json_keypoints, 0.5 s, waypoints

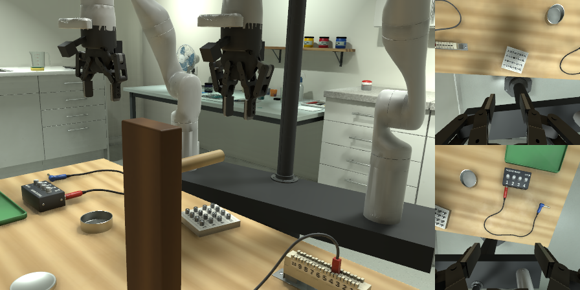R 495 -224 230, 0 0 -100, 0 -100 0, 85. L 455 117 236, -1 0 -100, -12 -99 0, 42. Camera 1087 494 347, -81 -54 -25, -56 83 3
{"right": {"points": [494.7, -224.2, 350.1, 494.7, -171.6, 230.1, 494.8, -276.9, 230.1]}, "left": {"points": [455.6, 116.8, 355.7, 451.2, 86.4, 235.7, 458.8, 147.8, 235.8]}}

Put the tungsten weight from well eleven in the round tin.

{"right": {"points": [494.9, -224.3, 350.0, 494.9, -171.6, 230.0, 494.9, -277.0, 230.0]}, "left": {"points": [481.1, 74.9, 195.9, 475.3, 59.3, 75.9, 488.2, 90.4, 76.0]}}
